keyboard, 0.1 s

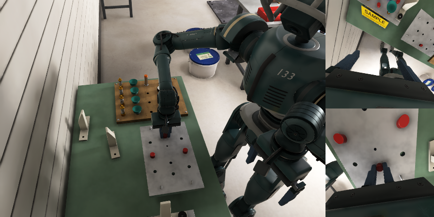R 22 819 647, -1 100 0, -99 -1 -17, 19. L 261 548 300, 0 100 0, -41 0 91, 110. Base. Camera 902, 1 72 70, 100 -2 0

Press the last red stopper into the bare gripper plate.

R> f2 x8
